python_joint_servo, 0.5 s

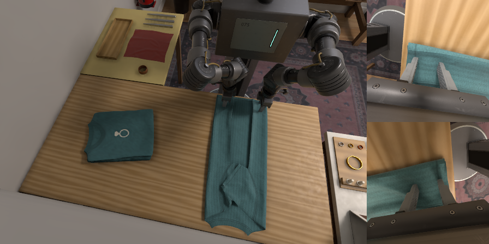R joints 96 -2 -118 136 -65 -16 134, 290 -79 17, 0 0 -100, -100 0 0, 43. L joints 107 -5 -136 140 -44 -21 129, 289 121 17, 0 0 -100, 100 1 0, 43. Torso joints 687. Base. Camera 960 -161 1016, -44 -11 -89, -19 98 -3
right.servo_j([1.673, -0.035, -2.068, 2.379, -1.142, -0.280, 2.332])
right.gripper.move(0.043)
left.servo_j([1.865, -0.080, -2.381, 2.451, -0.763, -0.370, 2.254])
left.gripper.move(0.043)
torso.move(0.687)
base.move(0.000, 0.000, 0.000)

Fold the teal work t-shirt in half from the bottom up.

right.servo_j([1.665, -0.026, -2.072, 2.362, -1.140, -0.279, 2.306])
right.gripper.move(0.036)
left.servo_j([1.855, -0.072, -2.386, 2.436, -0.763, -0.367, 2.236])
left.gripper.move(0.035)
